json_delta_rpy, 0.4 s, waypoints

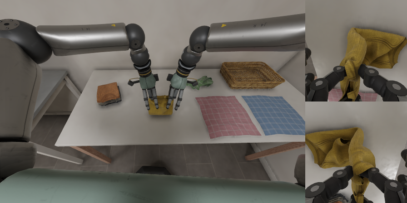R 520 -78 163, -10 23 -97, -99 -5 9, 1, tips 0 -11 144, 23 78 145, 0 8 145, -23 77 146. L 517 21 162, -8 -22 -97, 99 4 -10, 0, tips 0 10 144, 23 -78 145, 0 -8 145, -23 -78 145. Base. Camera 131 3 613, 61 3 -79, 4 -100 0

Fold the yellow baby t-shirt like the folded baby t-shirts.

{"right": {"position": {"x": 56.8, "y": 2.1, "z": -19.8}, "rotation": {"roll": -0.4, "pitch": 1.6, "yaw": -0.4}, "grip": 0.00, "thumb": {"thumb_x": 0.0, "thumb_y": 8.9, "thumb_z": -3.9}, "index": {"index_x": 0.0, "index_y": -0.1, "index_z": 0.1}, "middle": {"middle_x": 0.0, "middle_y": -12.3, "middle_z": -5.5}, "ring": {"ring_x": 0.0, "ring_y": -0.1, "ring_z": 0.1}}, "left": {"position": {"x": 58.0, "y": 1.9, "z": -19.8}, "rotation": {"roll": 0.0, "pitch": 1.3, "yaw": 0.0}, "thumb": {"thumb_x": 0.0, "thumb_y": -8.5, "thumb_z": -3.4}, "index": {"index_x": 0.0, "index_y": 0.3, "index_z": 0.1}, "middle": {"middle_x": 0.0, "middle_y": 12.4, "middle_z": -5.6}, "ring": {"ring_x": 0.0, "ring_y": -0.1, "ring_z": -0.8}}, "base": {"forward": 0.1, "left": 0.2, "turn_left": 0.0}}
